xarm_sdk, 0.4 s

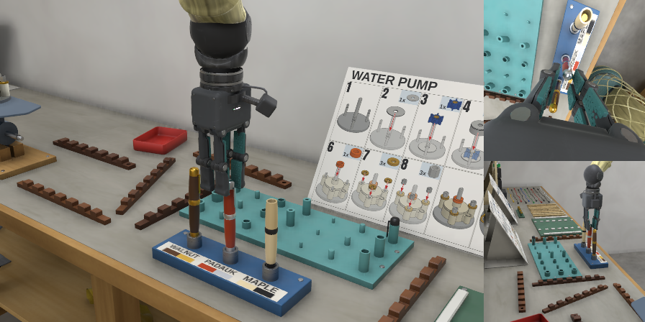R 701 -241 167, 0 0 -100, -98 -17 0, 25. Base. Camera 185 -852 509, 63 69 -37, 74 -67 0
arm.set_servo_cartesian([700.6, -240.5, 167.1, 179.7, 0.1, -80.0])
arm.set_gripper_position(191)
base.move(0.0, 0.0, 0.0)

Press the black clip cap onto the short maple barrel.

arm.set_servo_cartesian([700.2, -240.2, 172.0, 179.8, 0.1, -80.0])
arm.set_gripper_position(126)
